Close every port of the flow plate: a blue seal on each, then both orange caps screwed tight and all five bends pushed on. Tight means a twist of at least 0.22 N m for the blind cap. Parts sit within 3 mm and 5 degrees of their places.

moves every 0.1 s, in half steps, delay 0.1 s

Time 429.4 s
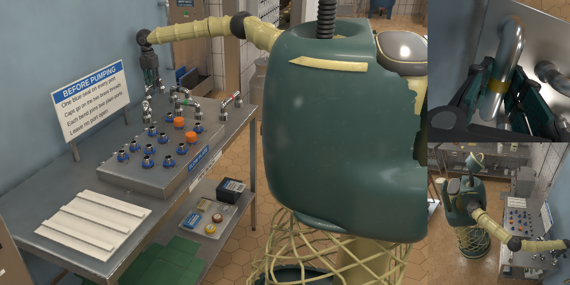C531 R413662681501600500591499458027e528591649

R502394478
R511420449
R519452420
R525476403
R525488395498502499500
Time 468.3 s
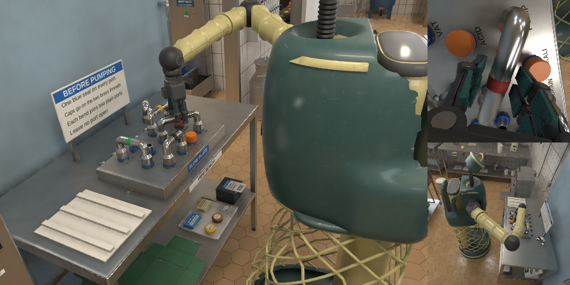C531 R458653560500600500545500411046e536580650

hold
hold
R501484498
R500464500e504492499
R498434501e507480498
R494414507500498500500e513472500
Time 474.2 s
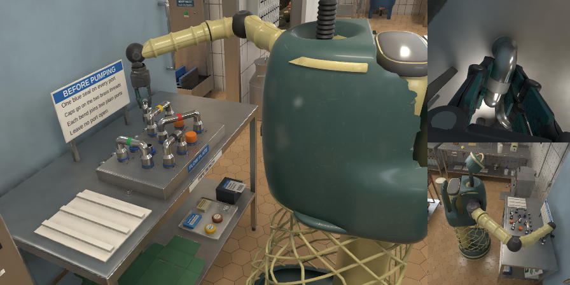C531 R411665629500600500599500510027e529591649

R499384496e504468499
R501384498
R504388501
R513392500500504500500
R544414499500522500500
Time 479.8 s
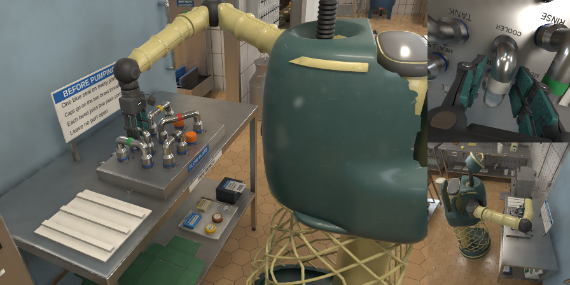C531 R424654535500600500456500410046e497572628

hold
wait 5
R500488500
R500472500
R501446498
R503426497
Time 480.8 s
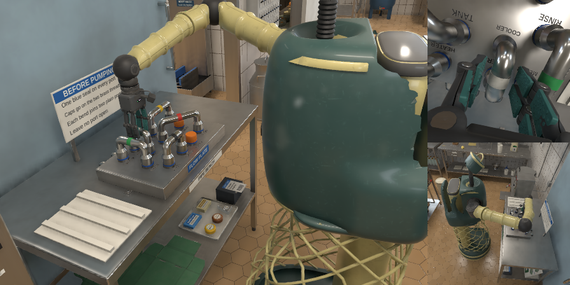C531 R424648535500600500456500410046e498569628

R512414493e515466500
R527414485501500498540
R544422478501500498540
R556428473500500500540
R559434471500500500540
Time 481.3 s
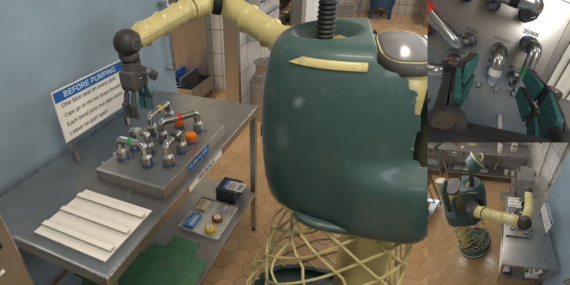C531 R433626531500600500456500410087e503558628

R554440474501500498525
R539458480
R523474486e504492499
R511488493
hold
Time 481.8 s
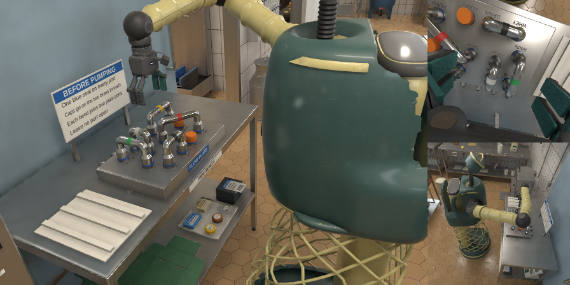C531 R442616526500600500456500410112e506553627

hold
hold
hold
hold
hold
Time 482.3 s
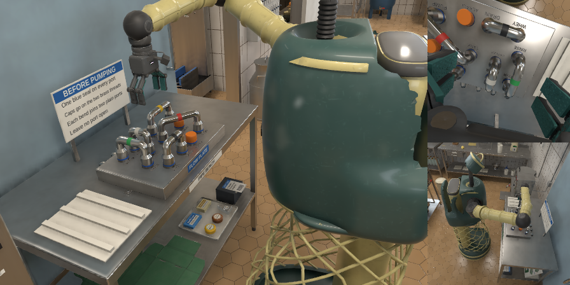C531 R442616526500600500456500410112e506553627

hold
hold
hold
hold
hold
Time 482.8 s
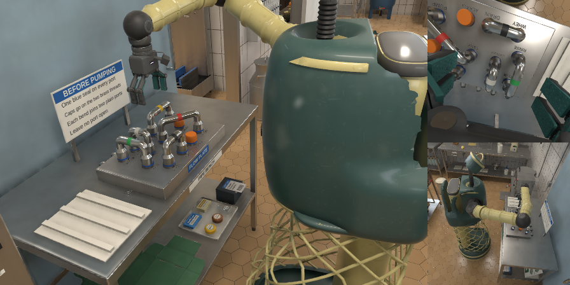C531 R442616526500600500456501410112e506553627

done
